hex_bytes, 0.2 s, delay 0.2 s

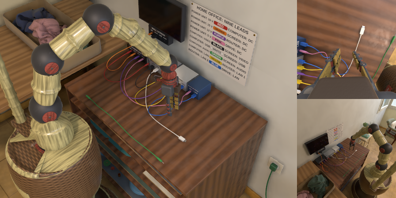R 86 1263 1178, 8 100 -4, -45 0 -89, 44. Base. Camera 2063, -2 71 70, 100 2 0

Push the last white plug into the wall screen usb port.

9519109197EC7FA8CFAAF800800800
